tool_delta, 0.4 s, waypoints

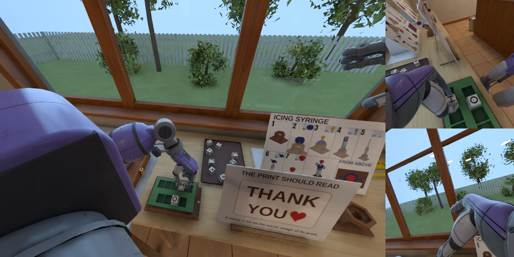R 268 68 209, -74 52 43, 29 -33 90, 96, tips 15 -12 123, 21 106 124, 4 106 125, -13 107 122. L -39 475 231, -24 92 -31, -97 -21 12, 7, tips 16 -32 124, 16 -62 125, 6 -45 63, -10 -43 56. Base. Camera 560, 0 65 76, 100 0 0

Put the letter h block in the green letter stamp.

R500500500 L503496502503502501493t504470487i505528487m500500500r500500500 B500500500
